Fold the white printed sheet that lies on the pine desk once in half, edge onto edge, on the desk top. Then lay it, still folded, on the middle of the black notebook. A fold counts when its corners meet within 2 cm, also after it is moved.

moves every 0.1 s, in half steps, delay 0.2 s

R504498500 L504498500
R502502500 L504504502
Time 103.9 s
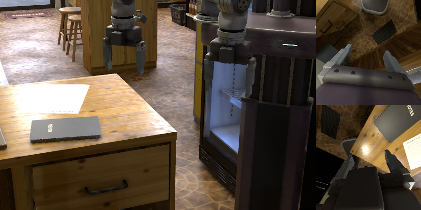C521 R475608606500600500408500540094e506492625 L545606556500600501592500460094e584497581

R502514502e500518500 L502516502e500518500
R502530502e502534502 L502532500e500536500
R504544500e498544500 L502544500e500544500
R504552500e493550495 L504550500e496548498
R502548500e494548497 L504548502e496546498
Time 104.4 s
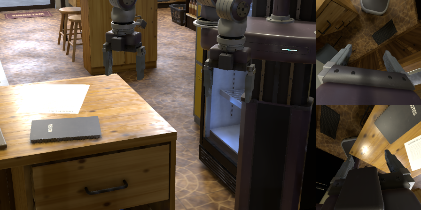C521 R475615606500600500408500540094e506498625 L545613556500600501592500460094e584504580

R502538502e500542500 L502540502e500542500
R504536502e502540500 L502536502e500540500
R504538502e500542500 L504538500e500540500
R504534500e502538500 L504534500e502538500
R504524500e506532503 L504524500e506532503
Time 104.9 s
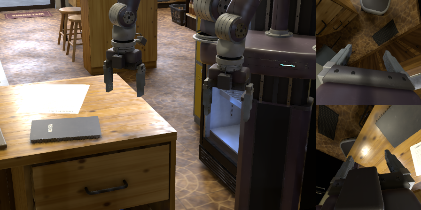C521 R475627606500600500408500540094e505510625 L545625556500600501592500460094e583515580

hold
L502500502
hold
hold
hold
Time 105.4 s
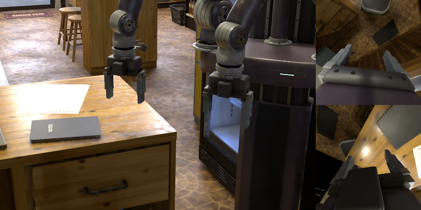C521 R475631606500600500408500540094e506514625 L545628556500600501592500460094e584519581

R474506531500514500500
R447512562500528500500
R437514575500534500500
R437514575500536502500
R439514574502534502500
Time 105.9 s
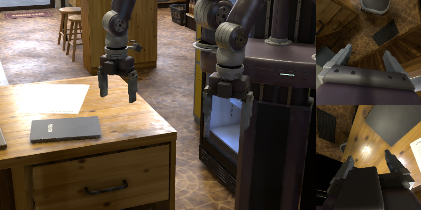C521 R466633616500600499416500555094e499517631 L545628556500600501592500460094e584519581

R439514574502534500497
R439514574502534500500
R437516575502534502500
R437514573502534502500
R437514573500534502500
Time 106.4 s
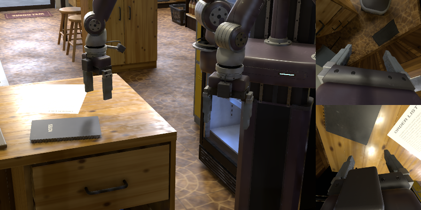C521 R450637634501600500436501576091e490522640 L545628556500600501592500460094e584519581

R437514575500534502500
R437514575502534502500
R439514574502534500500
R437514573502536500497
R437514573502534502500
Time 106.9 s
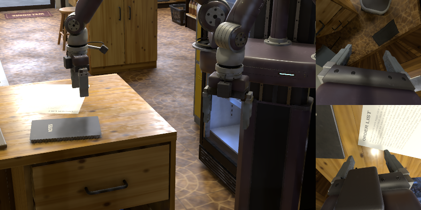C521 R431642657501600499466501594091e479535654 L545628556500600501592500460094e584519581

R437516573502534502500
R437516573502534502500
R442514570502532502500
R465508544500520502500
hold
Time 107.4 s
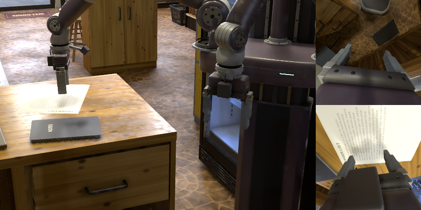C521 R413646676501600500498500600088e471552665 L545628556500600501592500460094e584519581

hold
hold
hold
hold
R502496502
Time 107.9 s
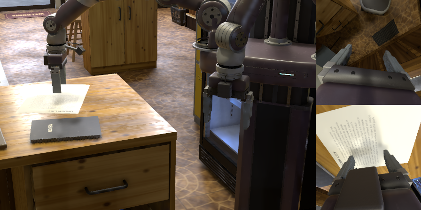C521 R412647678500600500500500600088e470554666 L545628556500600501592500460094e584519581

hold
hold
hold
R501518508504500500500
R498538514506500501500
R499540510504500500500
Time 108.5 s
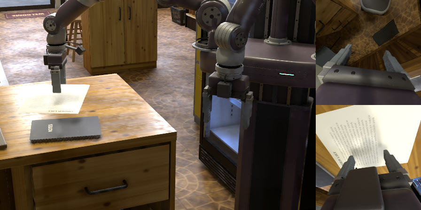C521 R412646678500600500500500600088e470553666 L545628556500600501592500460094e584519581

R501530506
R504524502502498500500
R504520500
R504514498500500500500
hold
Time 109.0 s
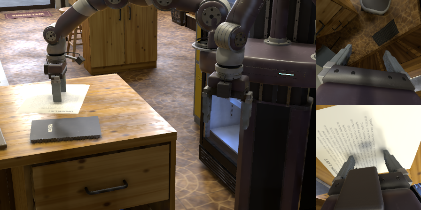C521 R411656680500600503500497600088e469561666 L545628556500600501592500460094e584519581

hold
R504512500
hold
R504508500498500500500
R504504500492500499500
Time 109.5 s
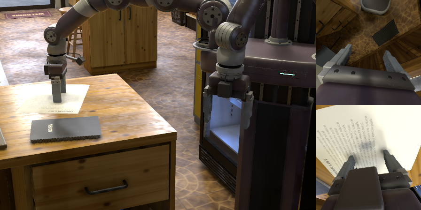C521 R411656680499600501500499600088e469562667 L545628556500600501592500460094e584519581

R504502500494500499500
R504504500496500500500
R504504498
hold
hold
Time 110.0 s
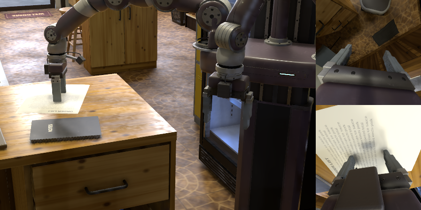C521 R411656680499600498500502600088e469562668 L545628556500600501592500460094e584519581

R504506498502500498500
R504506498506500499495
hold
R504504500500500500500
hold
hold
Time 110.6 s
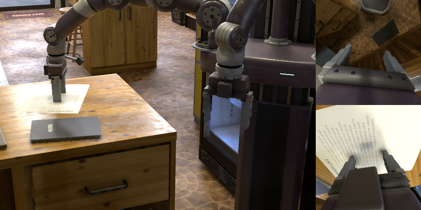C521 R411656680500600501500499600083e469562667 L545628556500600501592500460094e584519581

hold
R504504500502500500493
hold
hold
R506504503500500498500
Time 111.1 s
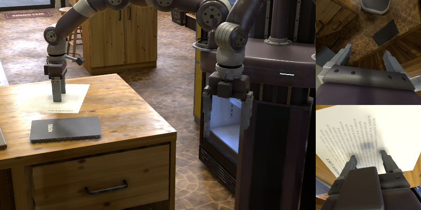C521 R411656680499600501500499600076e469562667 L545628556500600501592500460094e584519581

R506504503500500498492
hold
R504504500502500500490
hold
hold
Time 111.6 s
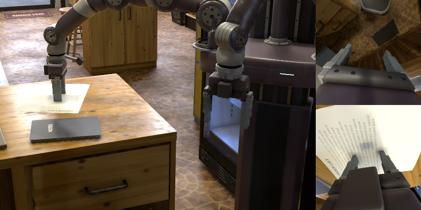C521 R411656680499600501500499600058e469562667 L545628556500600501592500460094e584519581

R504504500500500498490
hold
hold
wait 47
R506504501502500500490
hold
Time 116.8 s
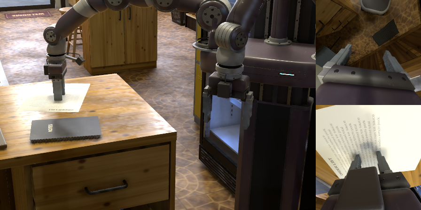C521 R411656680500600501500499600048e469562667 L545628556500600501592500460094e584519581

R504504500500500498489
R504504502
hold
R504504502502500500490
hold
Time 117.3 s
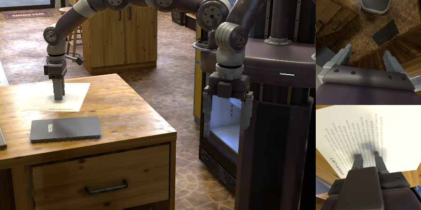C521 R411656680500600501499499600038e469562667 L545628556500600501592500460094e584519581

hold
hold
R506504501500502498490
hold
R504504502500500500500
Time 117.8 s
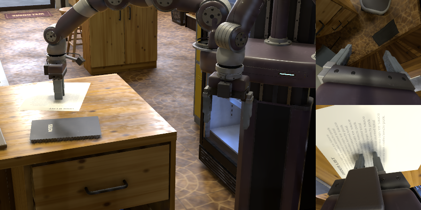C521 R411656680500600501500499600018e469562667 L545628556500600501592500460094e584519581

hold
R506502501500500500492
R506500501
R504498502500500498495
R504496500500500498495
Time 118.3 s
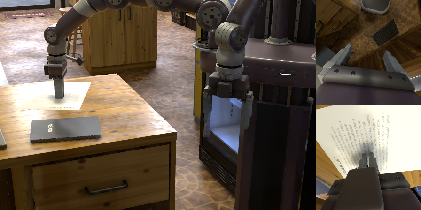C521 R411656680499600500500500600010e469562667 L545628556500600501592500460094e584519581

R504496500
R504494500
hold
R504494500
R502482500
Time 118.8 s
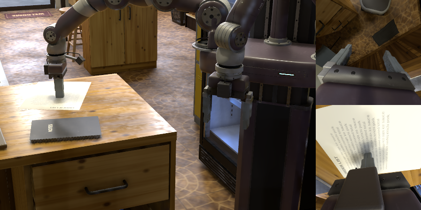C521 R411656680500600501500499600000e469562667 L545628556500600501592500460094e584519581

R502462500
R510442501
R522428503498500500500
R530418501
R532414502
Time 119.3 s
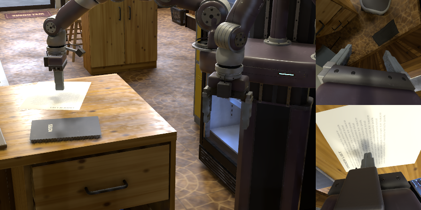C521 R413645680500600500500500600000e471551667 L545629556501600501592500460094e584519581

R534416500
R534414500
R526434501
R514468502
hold
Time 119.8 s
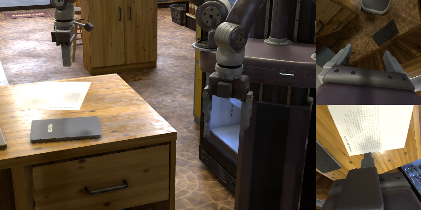C521 R421623680500600500500500600000e480532666 L545628556500600501592500460094e584519581

R502500500500500500500
hold
R504496500
R497510506500500502522
R483536512500500504500
